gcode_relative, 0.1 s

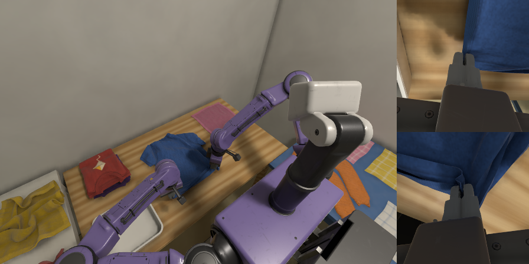R 380 -71 74, 6 5 -100, 64 -77 0, 4. L 379 172 73, 8 -1 -100, -17 -99 0, 2. Base. Camera 22 302 865, 54 -42 -73, -60 -80 1

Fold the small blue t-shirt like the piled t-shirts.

T1 G91 G1 X-10.6 Y0.3 Z-7.2 A-0.3 B0.6 C-0.1 S2.3
T2 G91 G1 X-10.5 Y0.3 Z-6.8 A0.1 B0.7 C0.0 S5.4
